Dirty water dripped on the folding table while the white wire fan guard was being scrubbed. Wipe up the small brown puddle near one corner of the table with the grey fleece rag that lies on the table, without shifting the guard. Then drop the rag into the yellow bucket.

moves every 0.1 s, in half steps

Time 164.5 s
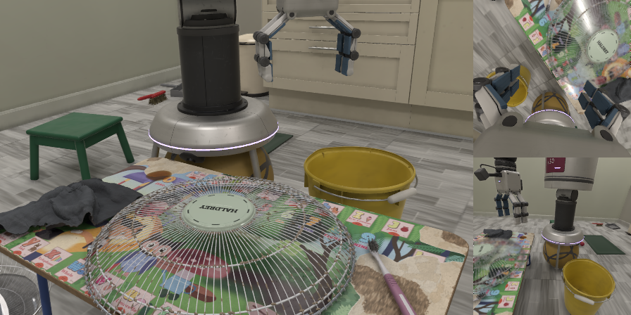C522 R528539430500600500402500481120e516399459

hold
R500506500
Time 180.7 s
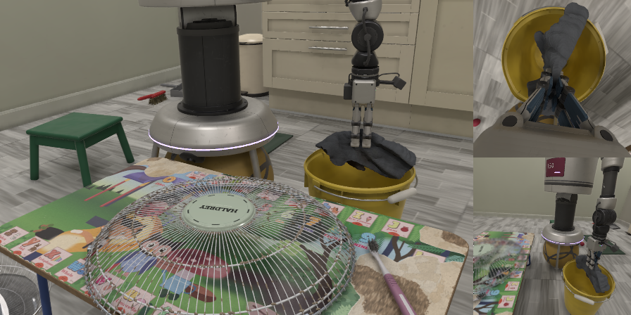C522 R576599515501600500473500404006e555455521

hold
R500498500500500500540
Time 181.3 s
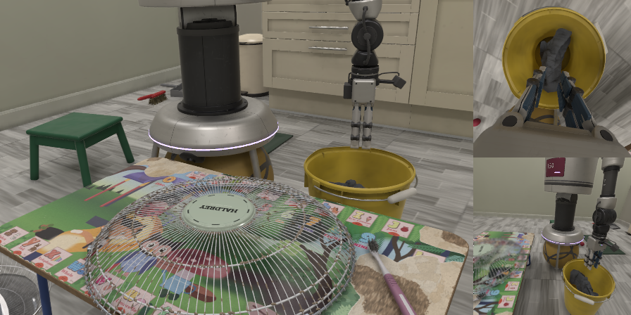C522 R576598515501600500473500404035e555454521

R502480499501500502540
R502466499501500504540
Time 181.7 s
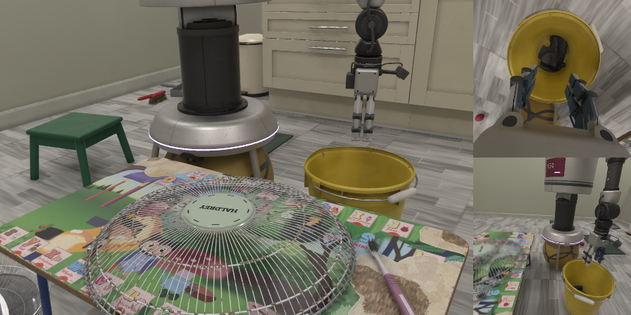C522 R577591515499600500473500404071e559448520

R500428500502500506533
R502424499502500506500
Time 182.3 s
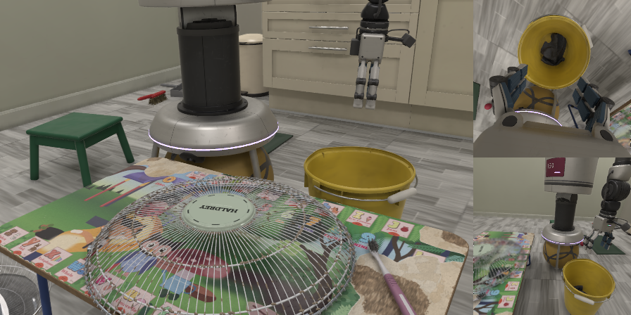C522 R577571515495600502474500404100e566427518

R500472500
R500486500499500503500
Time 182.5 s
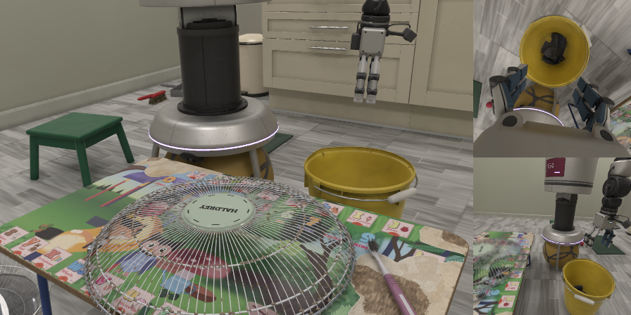C522 R577569515494600502474500404100e566424518

hold
hold
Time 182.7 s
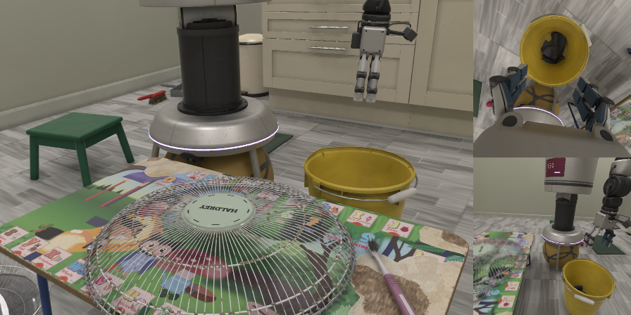C522 R577568515493600502473500404100e566424518

hold
hold
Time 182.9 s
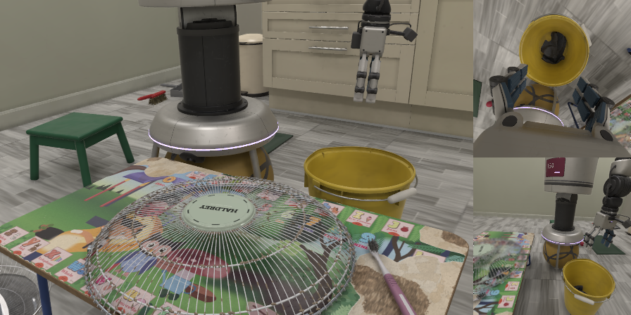C522 R577568515493600502473500404100e566424518

hold
hold
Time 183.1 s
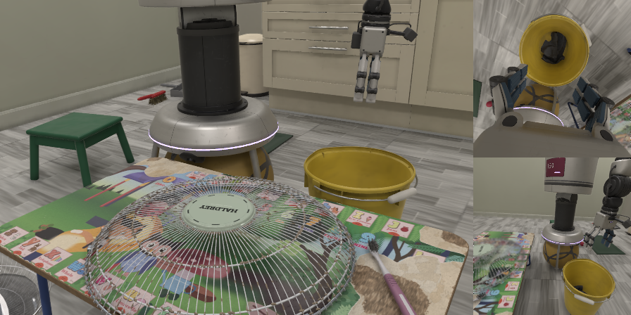C522 R577568515493600502473500404100e566424518

hold
hold
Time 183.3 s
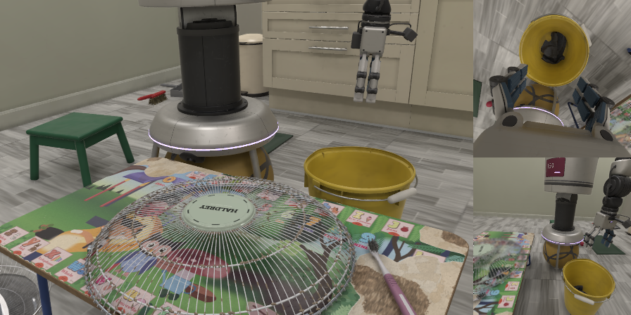C522 R577568515493600502473500404100e566424518

hold
hold
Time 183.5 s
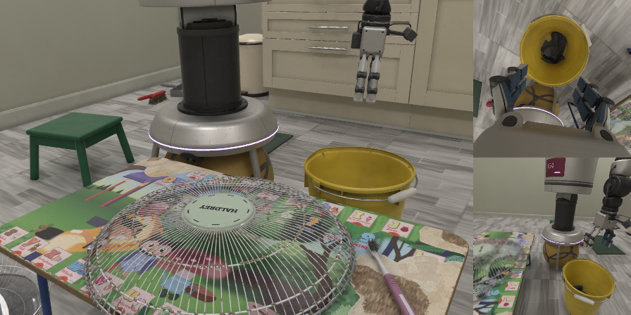C522 R577568515493600502474500404100e566424518

hold
hold
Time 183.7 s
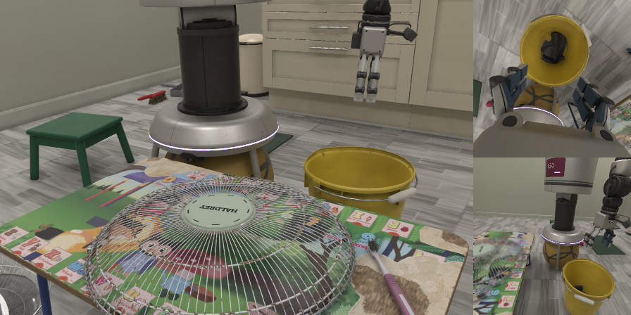C522 R577568515493600502474500404100e566424518

hold
hold
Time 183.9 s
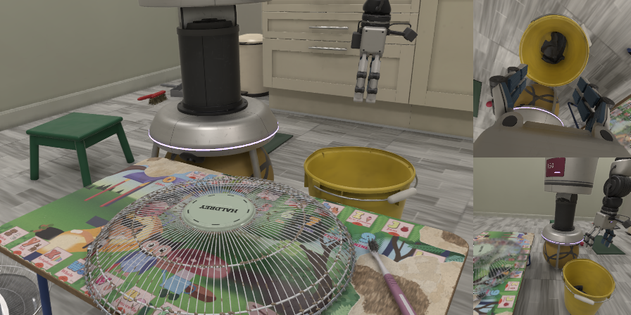C522 R577568515493600502473500404100e566424518

hold
hold
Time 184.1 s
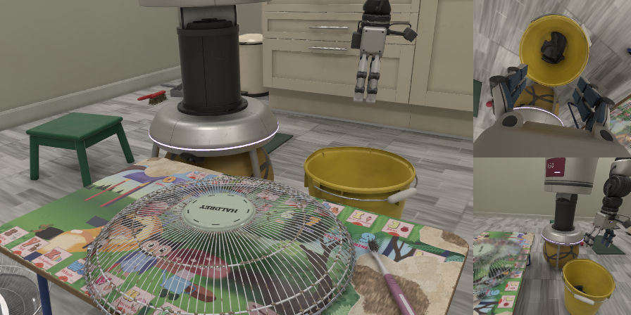C522 R577568515493600502473500404100e566424518

done
